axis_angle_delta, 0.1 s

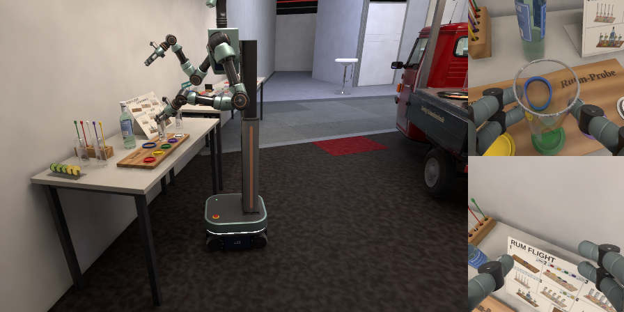R 580 -260 1297, 75 17 -64, 22 -97 0, 64, tips 0 -41 145, 12 40 147, -12 40 147. L 435 190 1003, 65 -41 -64, -53 -85 0, 43, tips 0 31 145, 12 -30 146, -12 -29 146. Base. Camera 80 1846 1430, -4 -92 -38, -100 5 -2

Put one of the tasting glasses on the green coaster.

right position: 0.0 0.0 0.0; gripper: 6.5; thumb: 0.0 0.0 0.0; index: 0.0 0.0 0.0; middle: 0.0 0.0 0.0
left position: -0.9 -0.9 -1.8; rotation: -0.39 -0.02 -0.92 1.1; gripper: 2.8; thumb: 0.0 -1.6 -0.4; index: 0.0 1.4 -0.3; middle: 0.0 1.1 -0.2
base: 0.0 0.0 0.0
